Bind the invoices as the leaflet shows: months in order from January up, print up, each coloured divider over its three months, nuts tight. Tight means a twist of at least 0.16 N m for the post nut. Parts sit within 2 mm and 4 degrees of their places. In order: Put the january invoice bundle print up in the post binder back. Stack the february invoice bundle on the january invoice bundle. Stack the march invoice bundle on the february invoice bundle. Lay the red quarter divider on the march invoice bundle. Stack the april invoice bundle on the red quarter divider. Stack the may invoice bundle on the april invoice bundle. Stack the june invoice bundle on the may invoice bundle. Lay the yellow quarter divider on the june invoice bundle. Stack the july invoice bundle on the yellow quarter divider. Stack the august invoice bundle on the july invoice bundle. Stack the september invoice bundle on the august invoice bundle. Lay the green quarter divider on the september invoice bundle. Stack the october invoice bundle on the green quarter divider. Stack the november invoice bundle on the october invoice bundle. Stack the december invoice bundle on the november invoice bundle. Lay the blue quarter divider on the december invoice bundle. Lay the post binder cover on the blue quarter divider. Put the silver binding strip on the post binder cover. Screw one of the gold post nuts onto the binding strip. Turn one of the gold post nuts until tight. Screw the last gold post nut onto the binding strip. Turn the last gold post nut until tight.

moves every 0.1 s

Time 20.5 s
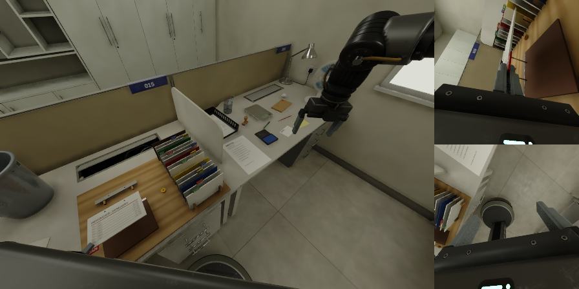C547 R588590348500600500599500487110e614507293 L387661274536508593509599488003e355592214

L500512497e514516482
L500506500
L500503500500500500500
hold
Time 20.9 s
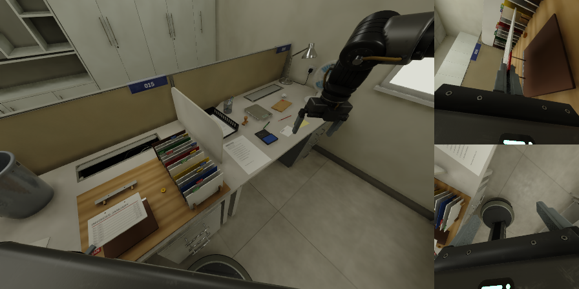C547 R588590348500600500599500487110e613507293 L387663274536507593507599490003e358596209

hold
hold
hold
L501503499501500499500
L501508499502501499500e510509491
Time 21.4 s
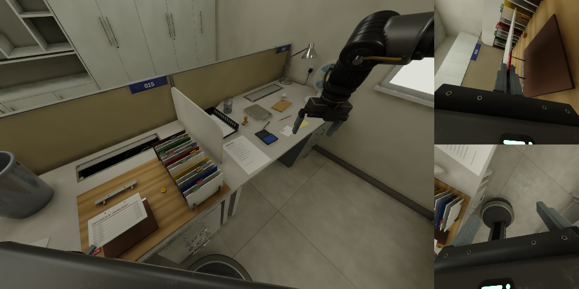C547 R588590348500600500599500487110e613507293 L387664273536507593508599490003e359597209

L501509499e510510490
L500509499e509508492
L500509500e508508494
L500512500e510510494
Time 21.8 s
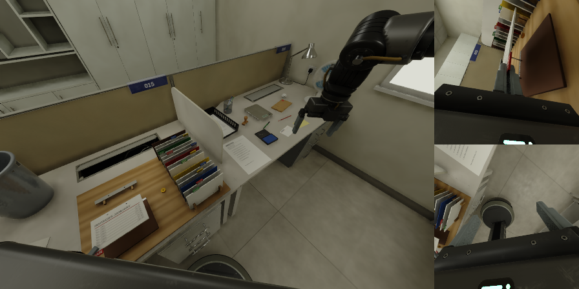C547 R588590348500600500599500487110e613507293 L388668273537505593508599491003e363601205

L501516500e514514493
L500519500500499500500e516517494
L500519500498499499500e512514498
L500516501497500498500e508510501
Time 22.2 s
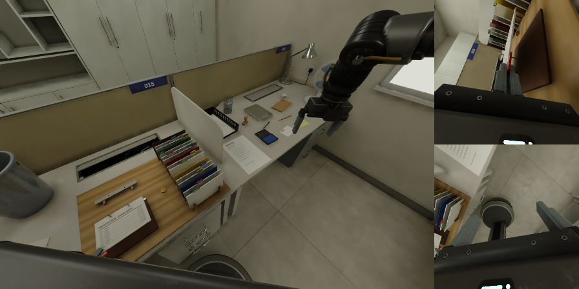C547 R588590348500600500599500487110e613507293 L388675273536506593508599490003e369607203

L499510501495500496500
L499505501495500496500
L500501500497500498500
L500500500
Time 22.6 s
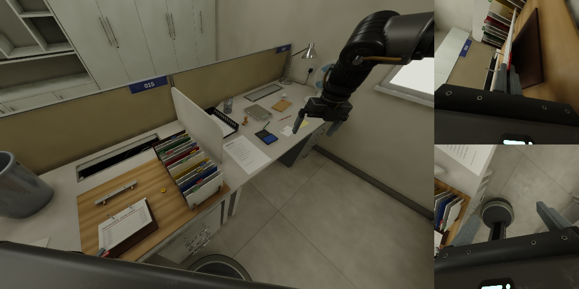C547 R588590348500600500599500487110e613507293 L387679273537510592513598484003e368607204

hold
hold
hold
hold
L500499500500500500540
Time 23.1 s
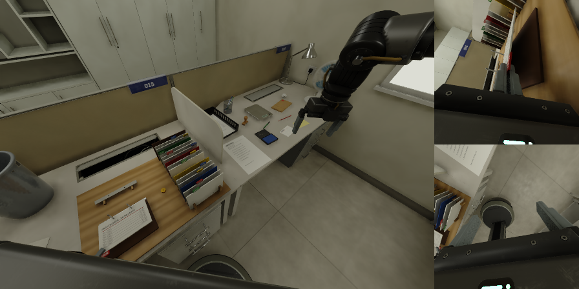C547 R588590348500600500599500487110e613507293 L387679273537511592513598484003e368607204

L500499500500500500540
L500500500500500500540
L500500500500500500540
hold
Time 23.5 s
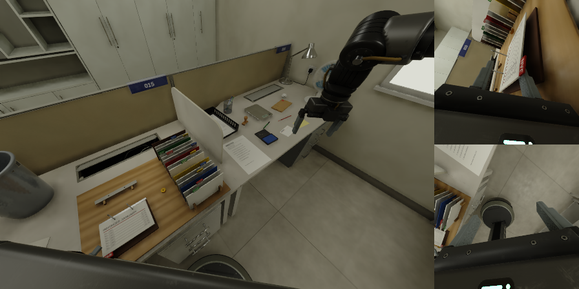C547 R588590348500600500599500487110e613507293 L387679274537511592513598483056e368607204

hold
hold
hold
L498500494
L494500484
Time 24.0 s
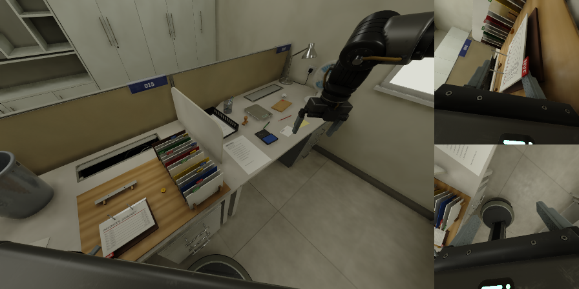C547 R588590348500600500599500487110e613507293 L387679273537511592513598483060e368607203

L492495478498500498500
L492486478495500495500
L494477490492500493500
L499470506488500491500
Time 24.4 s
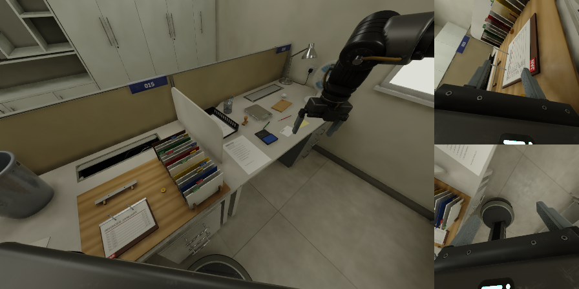C547 R588590348500600500599500487110e613507293 L384673265537515591519595477060e364598201

L504468523485500489460
L508470535484500488460e460455554
L511474541485501488460e467464567
L512477545486501489463e476470570
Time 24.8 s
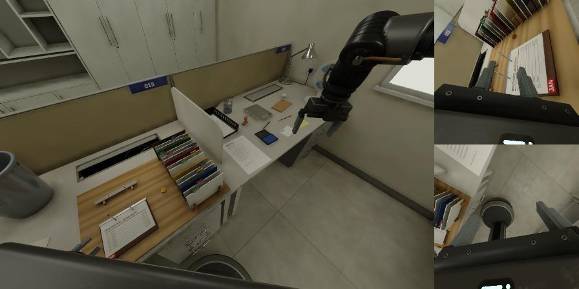C547 R588590348500600500599500487110e613507293 L387661278541529586534583456036e347579222

L512480548487500490500e484471566
L512482549488500491500
L513485549489500492500
L514488550489500492500
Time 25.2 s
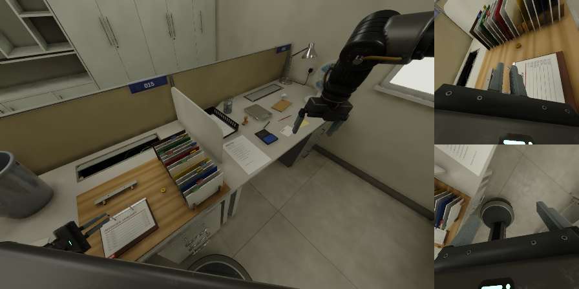C547 R588590348500600500599500487110e613507292 L392653300546538580545568442014e343567246

L514490550489501491500
L515491550489501491500
L516492552488500492500
L516494551488500492500
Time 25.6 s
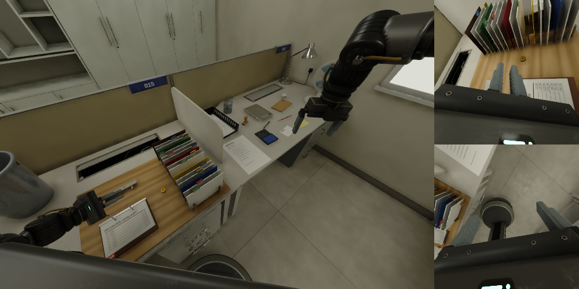C547 R588590348500600500599500487110e613507293 L399649322552545573552551432014e343561255

L516495550489501492500
L517496550488501492500
L517499549487500491500
L519501549487500491500
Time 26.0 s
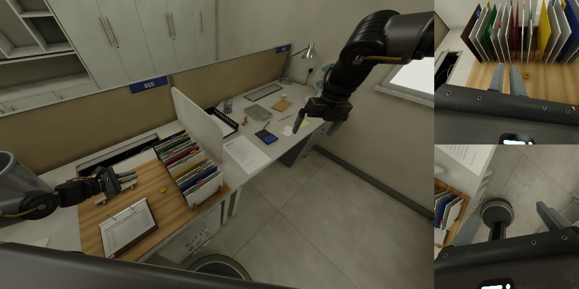C547 R588590348500600500599500487110e613507293 L407648344558550565558531424014e345573255

L522504548486500490500
L524506545484500489500
L525509539486501490500
L526512532491501494500
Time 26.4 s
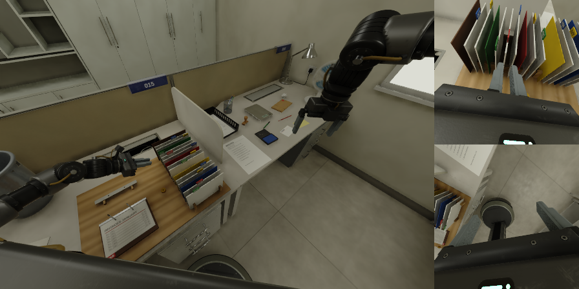C547 R588590348500600500599500487110e613507292 L417650363566552554560505420014e355594268

L525515524495500497500
L522515517
L518514513
L515512511
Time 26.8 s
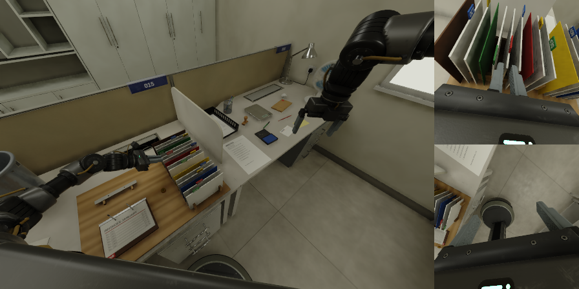C547 R588590348500600500599500487110e613507293 L426657372568553551560500420014e364603278

L509508508
L504504503
L501500500
hold
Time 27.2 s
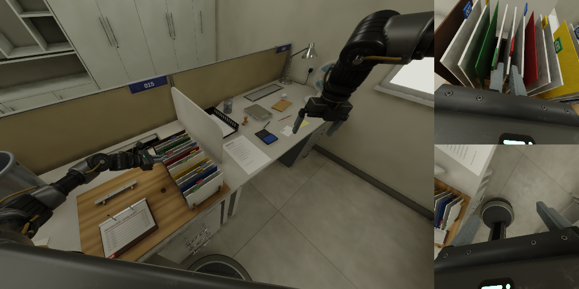C547 R588590348500600500599500487110e613507292 L429659374568553551560500420014e367605280

hold
hold
L500500500500500500486
hold
hold
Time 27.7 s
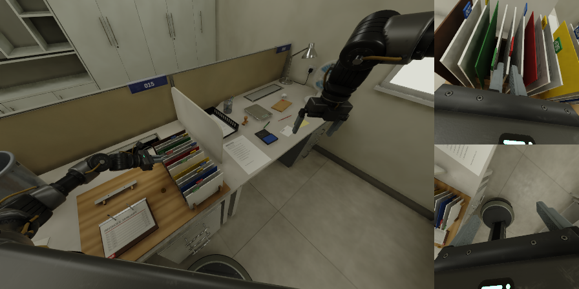C547 R588590348500600500599500487110e613507293 L429659374568553551560500420008e367605280

hold
hold
hold
L499498499
L493491495
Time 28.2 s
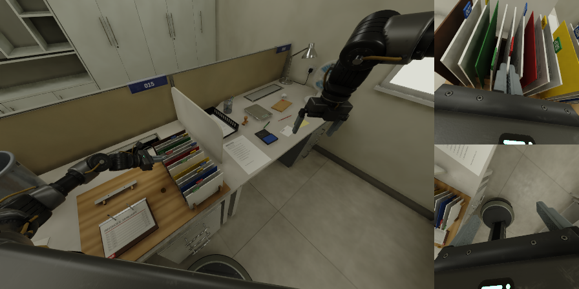C547 R588590348500600500599500487110e613507292 L428658373568553551560500420004e366605280

L486483490
L479476484
L474471480
L469468476
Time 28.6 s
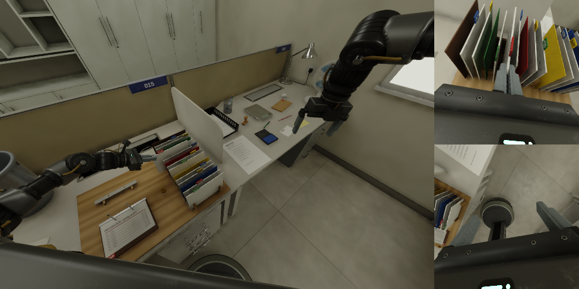C547 R588590348500600500599500487110e613507293 L419648366567553551560500420004e358596273

L465469473e471456473
L462473471
L461478470
L459483469
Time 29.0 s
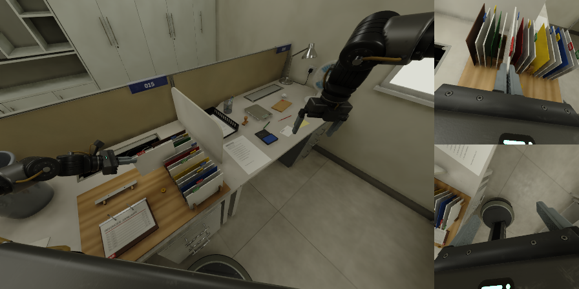C547 R588590348500600500599500487110e613507293 L402637354568553551560500420004e347576261

L458488469500500500500
L459493468
R501500500 L463496469502501501500
L473498471507501505500
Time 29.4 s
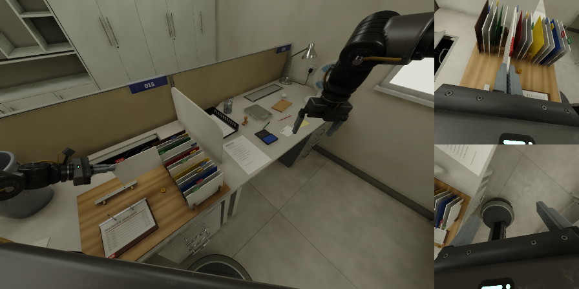C547 R588590348500600500599500487110e613507293 L385634340567553552559503420004e344547263

L482499471512500509500
L489500469515499511500
L492500467516500511500
R500500500 L495501466516500511500
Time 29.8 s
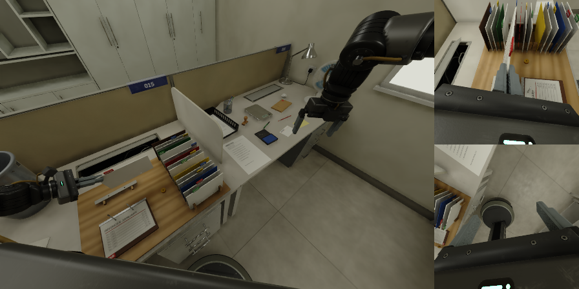C547 R588590348500600500599500487110e614507293 L381634327558551564557530424004e345538264

L498503466515500511500
L500505465515500511500
L501508464515500511500
L502511463516500511500
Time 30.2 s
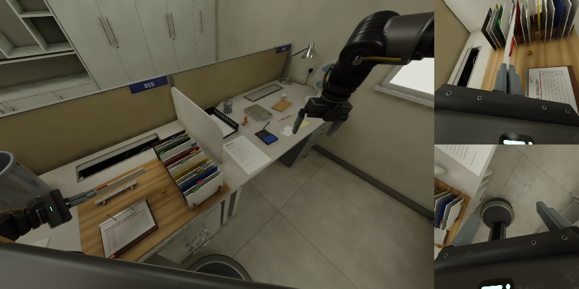C547 R588590348500600500599500487110e613507293 L380637311550544575550556434004e344542260

L504513463516500511500
L505514464515500511500
L505515466515500511500
L505513472512501509500
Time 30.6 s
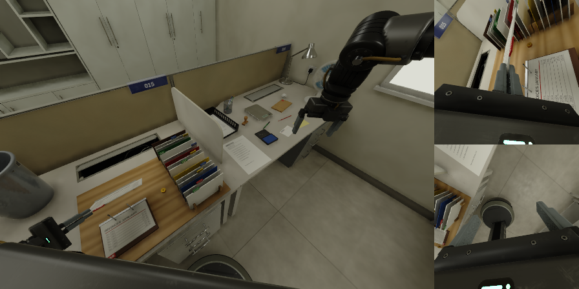C547 R588590348500600500599500487110e613507293 L382643296543534583539576448004e342559252

L504509481509501506500
L504508485507500505500
L505508486507500505500e502520482
L504511482509500506500e503522471
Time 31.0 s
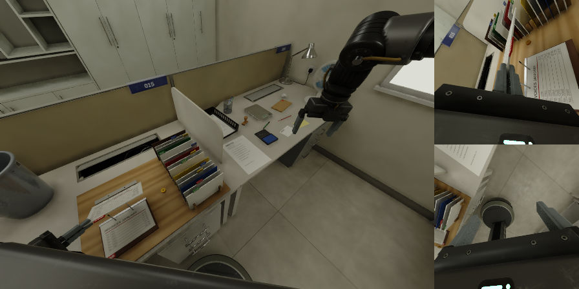C547 R588590348500600500599500487110e613507293 L384647289541528587532585457004e343569245

L504516475512500509500e507531458
L505520472515499511500e513537450
L506523473516499511500e519540446
L506524477515500511500e524539449
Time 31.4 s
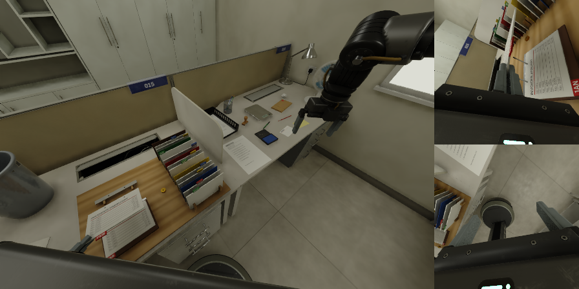C547 R588590348500600500599500487110e614507293 L386655278538515591518596477004e348583226

L506524481515500512500e529538452
L505520487511500509500e526530463
L502513494505499504500e516517480
L501507499e507507492
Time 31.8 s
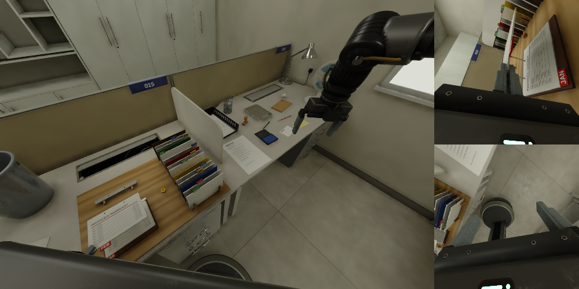C547 R588590348500600500599500487110e613507293 L387663273536507593507599490004e358596210

hold
hold
hold
hold
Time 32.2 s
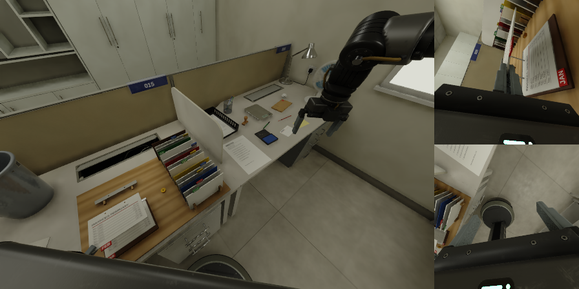C547 R588590348500600500599500487110e613507293 L387663273536507593507599490004e358596209

L501503499501501500500
L501507499502501499500e509510493
L501509500e511511490
L500509500e509508492
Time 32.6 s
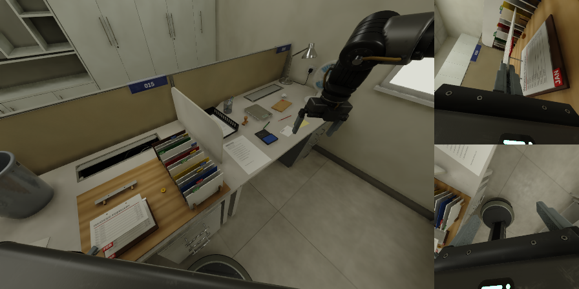C547 R588590348500600500599500487110e613507293 L388666273537505593508599491004e361599207

L500510500e508507493
L500511500e510509493
L500516499e514512492
L500520499
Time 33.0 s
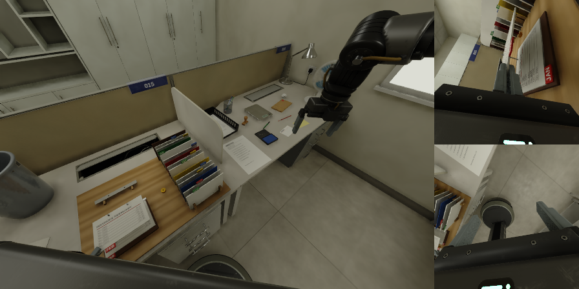C547 R588590348500600500599500487110e613507293 L388672273537504593508599493004e366604204

L500521500498500499500
L499518501494499498500
L499512501492499497500
L499505501492500497500
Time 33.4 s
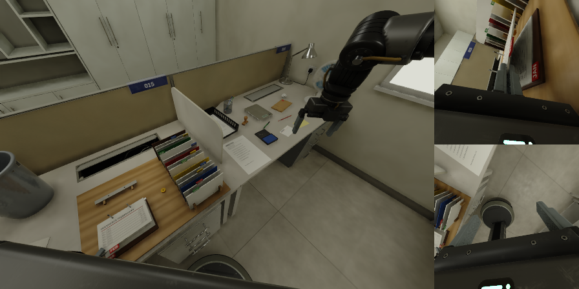C547 R588590348500600500599500487110e613507293 L387678273537508592512598487003e370609203

L499502500494500498500
L499501500
hold
hold
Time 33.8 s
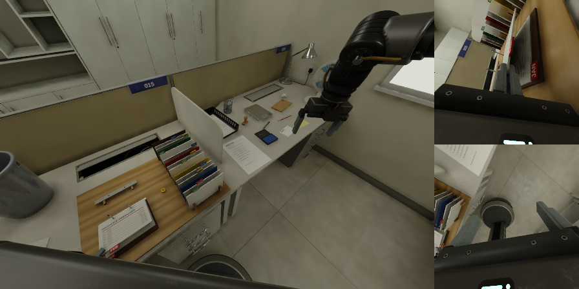C547 R588590348500600500599500487110e613507293 L387679273537511592513598483003e368607204

L500500500501500500540
L500500500501500500540
L500499500500500500540
L500499500500500500540
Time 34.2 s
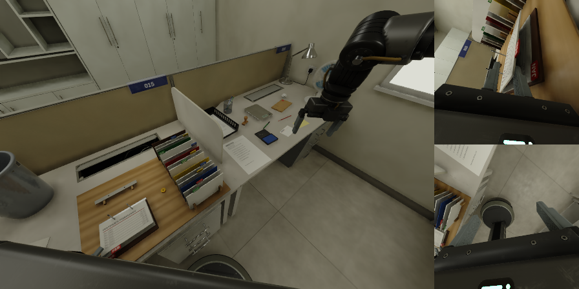C547 R588590348500600500599500487110e613507293 L387679273538511592512598484033e368607204

L500500500500500500527
hold
L500499498
L496499489
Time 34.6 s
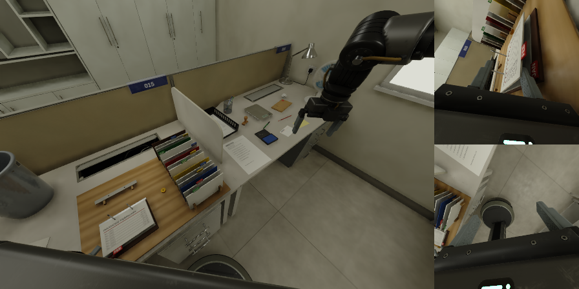C547 R588590348500600500599500487110e613507293 L387679273538511592513598484053e368607204

L492498480500500499500
L492492477497500497500
L495483480493500495500
L501474491489500492500
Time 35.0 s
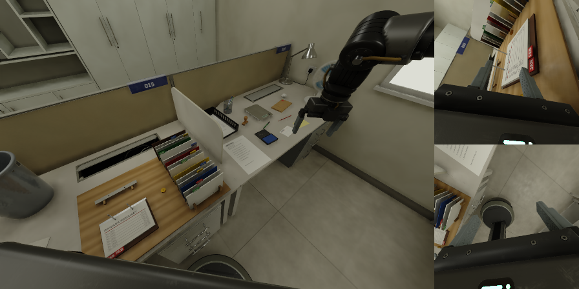C547 R588590348500600500599500487110e613507293 L384674264538515591518596477053e366601200

L509469502486500489461
L519469511485500488500
L526471516485500489500e468463544
L531474520485500489500e473473555
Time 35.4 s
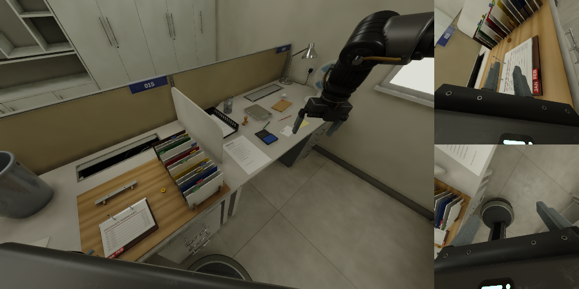C547 R588590348500600500599500487110e613507293 L393661269541529586533583456019e351582213

L534476524485500489500e480479557
L537479528486501489500e487484551
L539482530486501489500e492487542
L541485531486500489500e495490531
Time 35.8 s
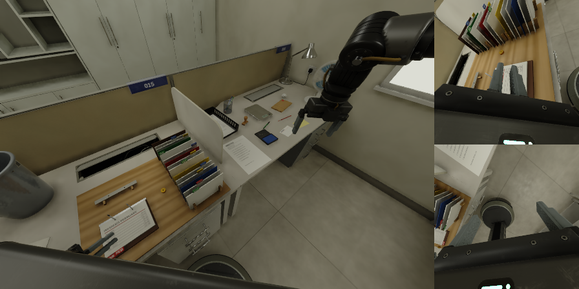C547 R588590348500600500599500487110e613507293 L409652281547540579546565439014e344574235

L542487532487500489500e497494523
L542489532487501489500e499498517
L543492533487501489500e500504511
L543494534486501489500e504513508
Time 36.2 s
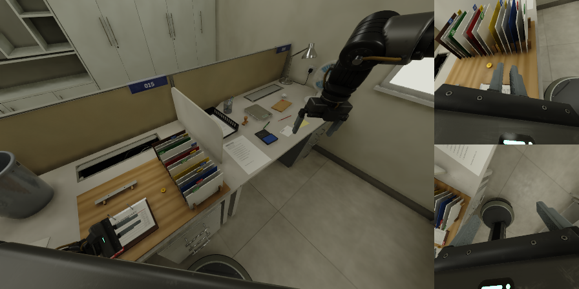C547 R588590348500600500599500487110e613507293 L428648295554547570554544428014e344574242

L543496534486501489500e505520508
L543500533486501489500e508528512
L542502533485500489500
L539505531484500489500
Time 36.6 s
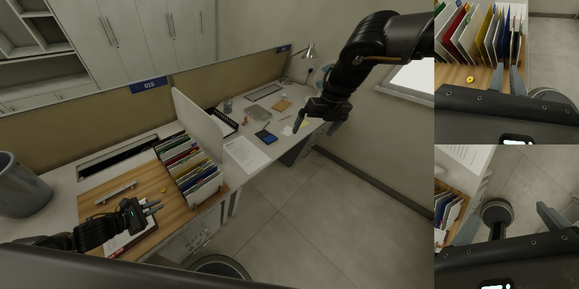C547 R588590348500600500599500487110e613507293 L446648309562552559559518422014e348586247

L535508528485500489500
L533512526489500491500
L530515523493500495500
L525516519497501498500
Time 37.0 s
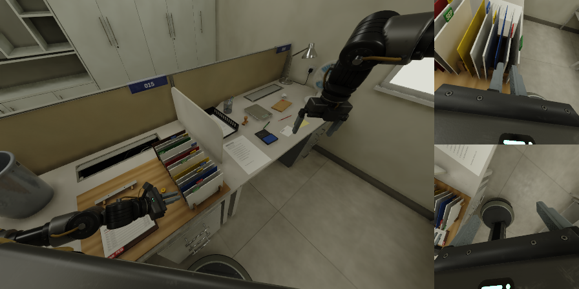C547 R588590348500600500599500487110e613507293 L460654319567553551560501420014e356601255

L521514516
L517512513500500499500
L513510510
L507506505
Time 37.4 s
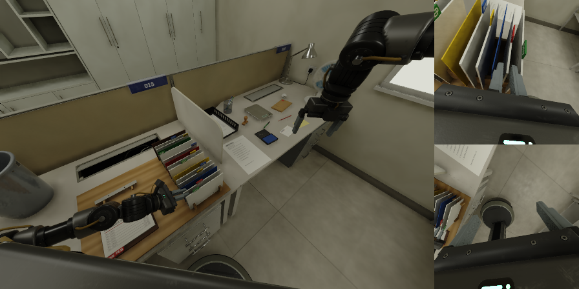C547 R588590348500600500599500487110e613507293 L466659324568553551560500420014e363611259

hold
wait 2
L500500500500500500486
hold
hold
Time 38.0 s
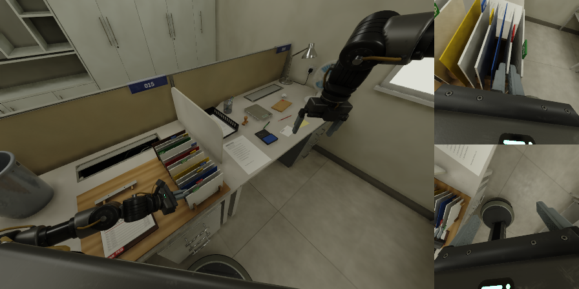C547 R588590348500600500599500487110e613507293 L467659324568553551560500420004e364611259

hold
L500499500
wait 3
L497495497
L490488492
